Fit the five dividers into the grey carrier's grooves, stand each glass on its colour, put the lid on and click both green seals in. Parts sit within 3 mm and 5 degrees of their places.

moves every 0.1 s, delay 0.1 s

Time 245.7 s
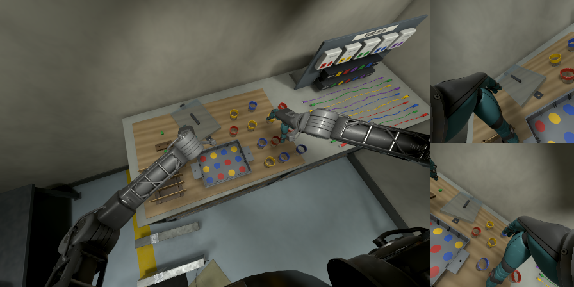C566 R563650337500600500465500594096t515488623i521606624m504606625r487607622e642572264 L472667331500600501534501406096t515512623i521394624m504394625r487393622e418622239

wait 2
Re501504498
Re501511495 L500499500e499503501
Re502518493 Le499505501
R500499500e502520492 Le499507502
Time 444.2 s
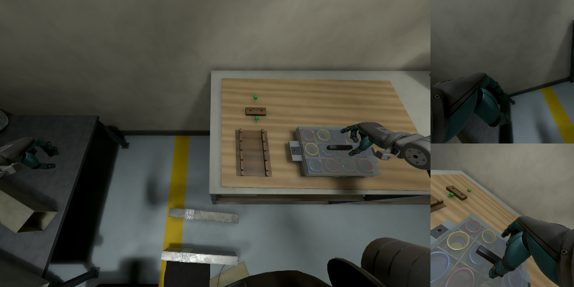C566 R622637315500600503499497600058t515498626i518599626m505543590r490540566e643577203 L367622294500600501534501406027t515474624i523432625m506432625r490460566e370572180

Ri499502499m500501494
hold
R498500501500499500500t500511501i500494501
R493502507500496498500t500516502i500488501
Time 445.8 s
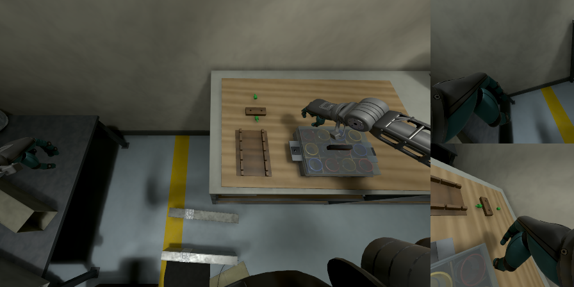C566 R593645347521596516438500579020t515521624i516568625m506543574r490540566e646571252 L367622294500600501534501406027t515474624i523432625m506432625r490460566e370572180

R471508530506481495500t501511498i501493498m500500498r500500499
R471508530506481495500t500501500i500502501m500500501r500500501
R471508531506481495500t501508499i501494499m500500499r500500499
R471508530506482496500t499495502i498507502m500500502r500500501
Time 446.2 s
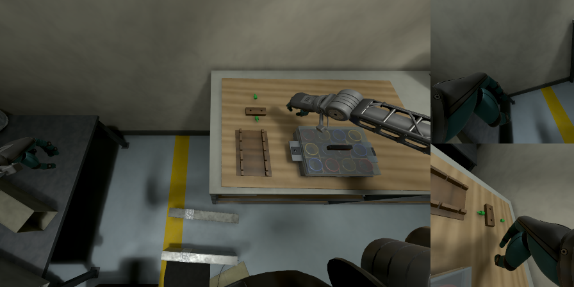C566 R582648360522593530420500560010t516528623i516563624m506543573r490540565e640569268 L367622294500600501534501406027t515474624i523432625m506432625r490460566e370572180

R472508530507482497500e480495537
R472508530508482497500
R473507530508481497500t500498500i500503500
R473508529507482497500
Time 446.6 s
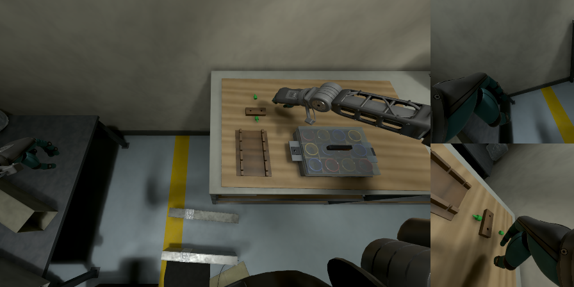C566 R572652371518589542409499541016t515525625i515568625m506543574r490540566e634568279 L367623294500600501534501406027t515474624i523432625m506432625r490460566e370572180

R474508529507482497500
R473509530507482498500
R474509529508481499500
R475509527508482500500
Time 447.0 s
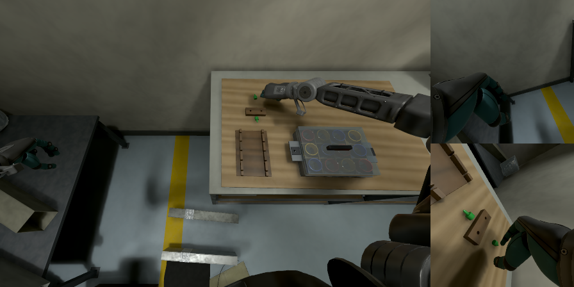C566 R561655383509584553401500517017t515524624i515569625m506543574r490540566e624571290 L367623294500600501534501406027t515474624i523432625m506432625r490460566e370572180

R478509524507484499500
R484510517505489499500
R491511510503494500500
R497508503
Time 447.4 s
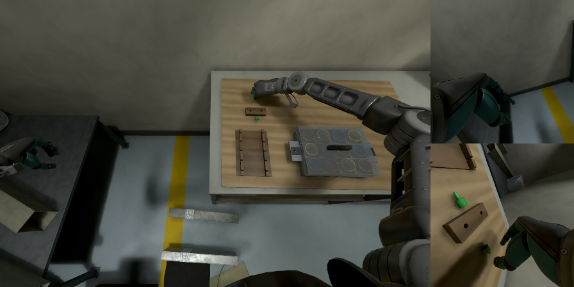C566 R551658393497579561400500496017t515524624i515569625m506543574r490540566e615582296 L367623294500600501534501406027t515474624i523432625m506432625r490460566e370572180

hold
hold
hold
hold
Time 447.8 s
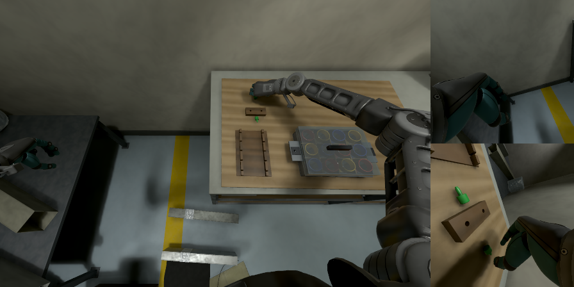C566 R550660394496579562400500494017t515524624i515569625m506543574r490540566e614585296 L367623294500600501534501406027t515474624i523432625m506432625r490460566e370572180

R502510497501498500500t500501500
R503518495502497500500t500506499i500496499m500500499
R503524494t500505500i500496500m499500500
R500519497t500504500m499500500
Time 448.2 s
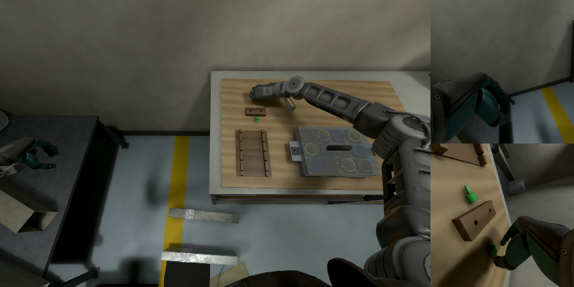C566 R551666392494578563400500491012t515528624i515567625m506543574r490540566e614589295 L367623294500600501534501406027t515474624i523432625m506432625r490460566e370572180

R500512500t500503501i500497501m500500501
Rt500503500i500496500
Rt500504500i500495500
Rt500506500i500494500
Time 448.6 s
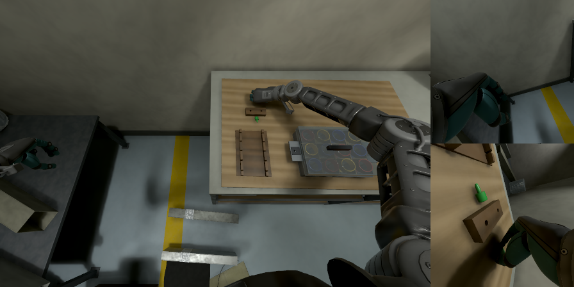C566 R551668392494577563400500491008t514531625i515564626m506543575r490540566e613590295 L367623294500600501534501406027t515474624i523432625m506432625r490460566e370572180

R500502500i501494500
Rt501502499i501497499
Rt501507497i501492497m500500499r500500499
Rt502512496i502487496m500500497r500500497
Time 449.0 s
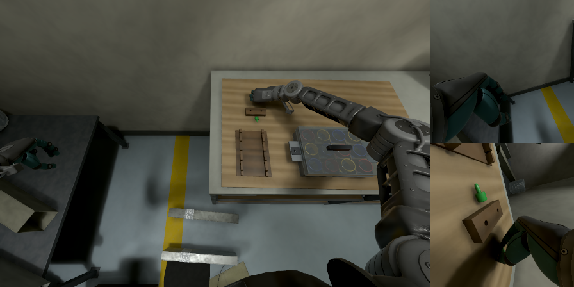C566 R551668392494577563400499491005t515533624i515562626m506543575r490540566e613591295 L367623294500600501534501406027t515474624i523432625m506432625r490460566e370573180

Rt502514495i503484494
R502495500i503484495m500500497r500500497
R502482499t501513496m500500497r500500497
R507472496498502500500t501511497i502487496m500500497
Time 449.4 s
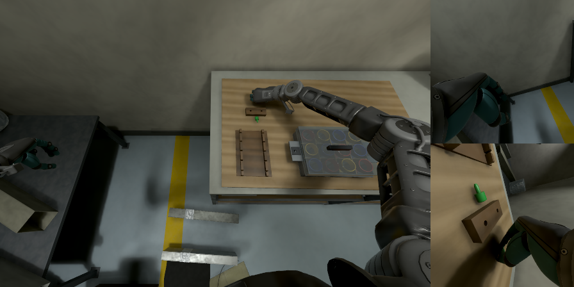C566 R551666392494577563400500491003t515534624i516561626m506544571r490540562e614589295 L367623294500600501534501406027t515474624i523432625m506432625r490460566e370572180

R513470491495506501500t501507498i501492497m500500497r500500497e519472494
R522476486490510501500t501506498i500494498m500500497
R528480481487513501500t501507498i500493498m500500497r500501498
R532484479486514501500t501509498i501491498m500500497
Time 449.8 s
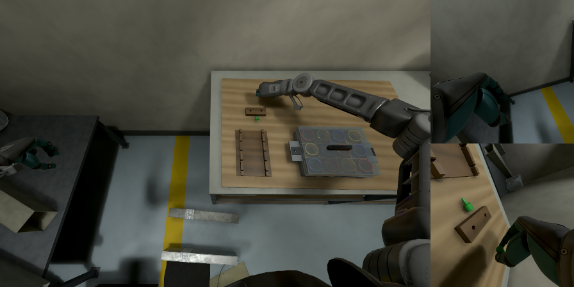C566 R559656387500584554400498503004t515533624i516561625m506544567r490541559e622578291 L367623294500600501534501406027t515474624i523432625m506432625r490460566e370572180

R534486478486514501500t501508498i501493498m500500497r500501498
R534487478486514501500t501509498i501491498m500501498r500501498
R534487479486515502500t501508498i501493498m500501498
R533488478486515504500t501507498m500501500r500501500
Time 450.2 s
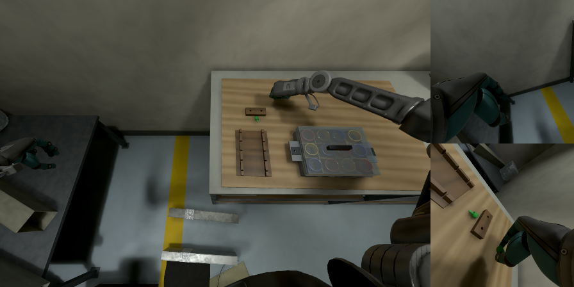C566 R571651379508592539402499521005t515533624i515561626m507544564r490542556e628573286 L367623294500600501534501406027t515474624i523432625m506432625r490460566e370572180

R534490478486514505500m500500501
R534491478487514506500r500500501
R535491479487515506500
R535491479487515506500
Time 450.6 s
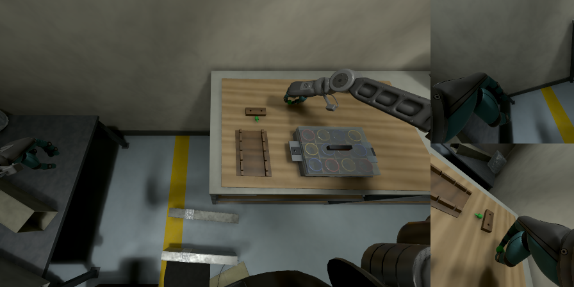C566 R585648369507598520408498540005t515533624i516561626m507545565r490542557e636570276 L367623294500600501534501406027t515474624i523432625m506432625r490460566e370572180

R535492479487514506500
R535493478488514507500
R535494478489514508500
R535495477489514509500
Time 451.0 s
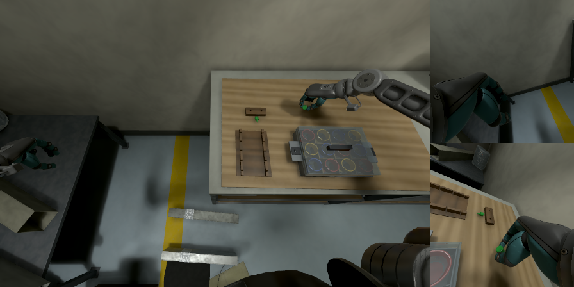C566 R598644360500600502419499558005t515533624i516561626m507545565r490542557e641569267 L367623294500600501534501406027t515474624i523432625m506432625r490460566e370572180

R536495478489514510500
R536496478490514510500e508501476
R536496477490515509500e508503476 Le500498500
R536497477490515510500
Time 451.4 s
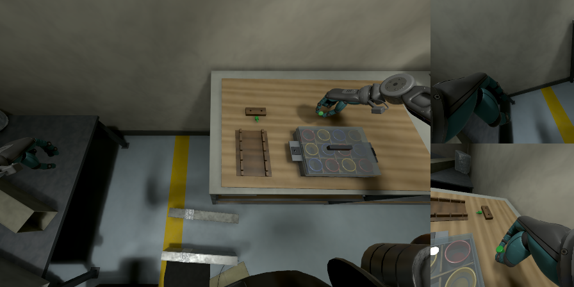C566 R614642349485598488434499575005t515533624i516561626m507545565r490542557e646568255 L367622294500600501534501406027t515474624i523432625m506432625r490460566e370572180

R536496477491514511500
R537498477492514512500
R537498476493514512500
R537499476494515512500
